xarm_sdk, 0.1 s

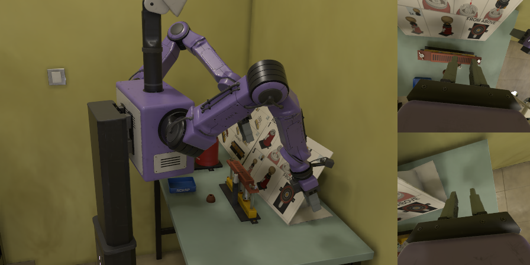R 477 -342 132, 39 -9 -91, -23 -97 0, 30. L 393 -49 270, 26 -24 -93, -21 -96 19, 30. Base. Camera -335 -1213 814, 39 85 -36, 91 -41 1
right.set_servo_cartesian([476.8, -342.3, 132.5, -179.9, -23.9, -13.5])
right.set_gripper_position(275)
left.set_servo_cartesian([393.2, -49.3, 270.0, 168.5, -17.6, -8.8])
left.set_gripper_position(275)
base.move(0.0, 0.0, 0.0)

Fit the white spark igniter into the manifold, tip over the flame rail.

right.set_servo_cartesian([476.8, -342.4, 132.5, -179.9, -23.9, -13.5])
left.set_servo_cartesian([413.8, -42.5, 297.4, 168.1, -19.5, -8.4])
base.move(0.2, 0.0, 0.0)
